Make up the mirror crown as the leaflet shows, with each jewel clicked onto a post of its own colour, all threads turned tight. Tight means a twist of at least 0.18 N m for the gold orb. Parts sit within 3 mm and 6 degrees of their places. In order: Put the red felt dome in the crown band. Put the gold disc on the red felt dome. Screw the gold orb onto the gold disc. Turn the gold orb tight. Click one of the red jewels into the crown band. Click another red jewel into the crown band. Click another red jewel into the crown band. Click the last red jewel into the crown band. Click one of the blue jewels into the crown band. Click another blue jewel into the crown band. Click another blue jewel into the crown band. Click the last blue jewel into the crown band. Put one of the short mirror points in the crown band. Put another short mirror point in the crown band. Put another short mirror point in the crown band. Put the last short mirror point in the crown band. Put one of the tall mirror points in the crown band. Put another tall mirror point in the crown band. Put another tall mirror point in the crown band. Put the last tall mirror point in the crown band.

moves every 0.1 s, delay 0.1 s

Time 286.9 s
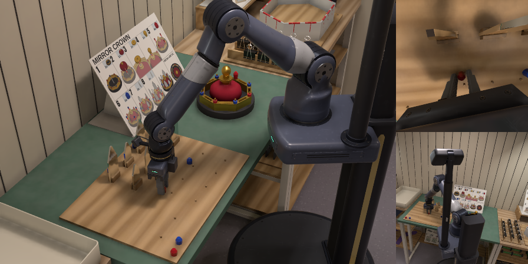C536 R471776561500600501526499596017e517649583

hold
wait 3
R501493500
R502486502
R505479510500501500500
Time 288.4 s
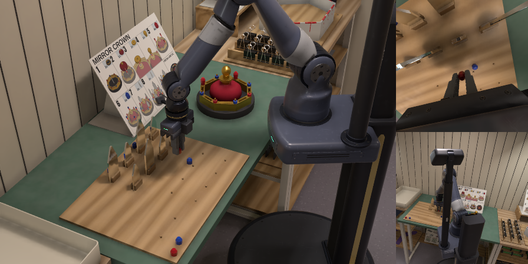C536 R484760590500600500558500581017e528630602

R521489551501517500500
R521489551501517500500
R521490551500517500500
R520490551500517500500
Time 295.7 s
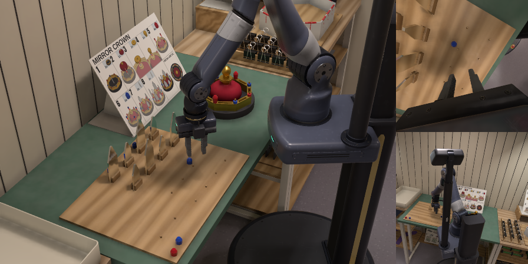C536 R496754574500600502596500526034e538625594

R490501448499496500500
R490501448499496500500
R490501448499497500500
R490502447499497500500
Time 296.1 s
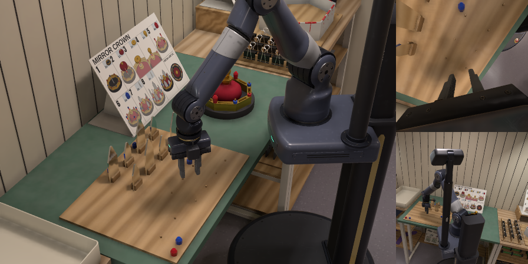C536 R490755547500600501595500532034e535634579

R491502448499497500500
R491501448499497500500
R491501448500496500500
R490502448500496501500
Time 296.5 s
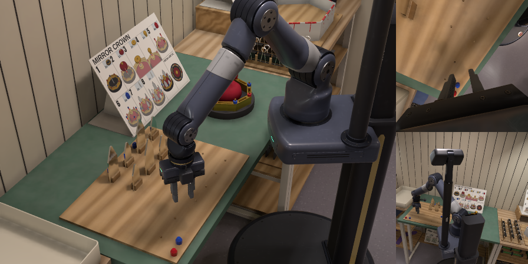C536 R486756524500600501593500536034e533644566

R491504449499497501500
R492510457499497500500
R494515465
R496517478
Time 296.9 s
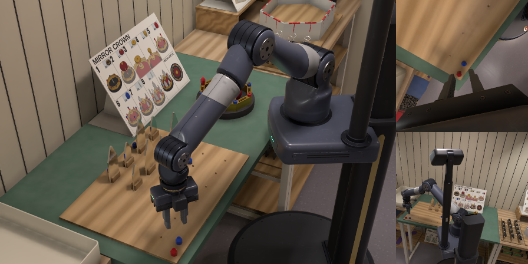C536 R482758505500600501591500541034e531655558

R499515491
R500513499
R500510501
R501506501
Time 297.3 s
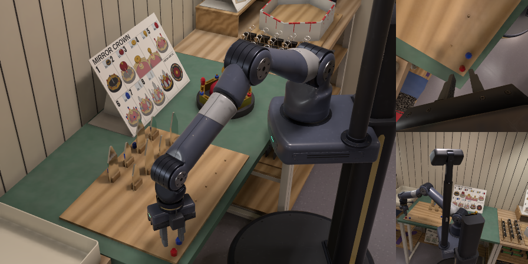C536 R481765498500600501591500541034e530664553

hold
R501499501
hold
hold
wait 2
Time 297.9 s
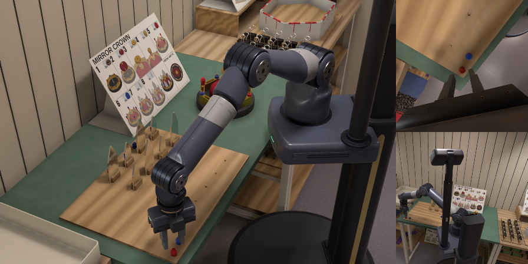C536 R481767498500600501591500541034e529665553

R501498502
hold
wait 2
R501503501
R501508501500499500500
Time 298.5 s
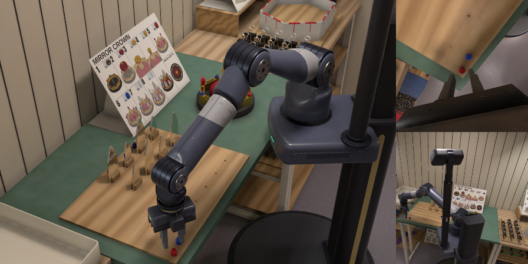C536 R481767499500600501591500541034e529665553

R501514500
R501517500
R501515501
R501509501
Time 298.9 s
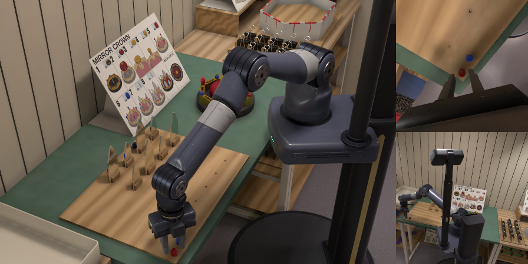C536 R481774499500600501591500542034e528669552

hold
R501500501
R500499501500500500466
hold
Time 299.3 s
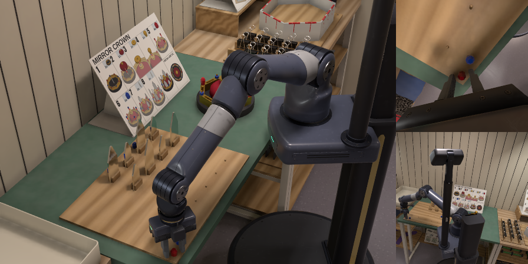C536 R481776499500600501591500542034e528670552

hold
hold
hold
hold
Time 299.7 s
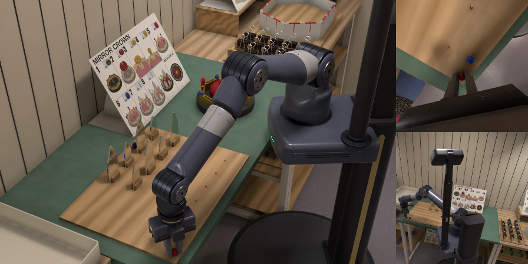C536 R481776499500600501591500542017e528670552

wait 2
R501493501
R501486502
R503479510
R505476522
R507478537500499500500
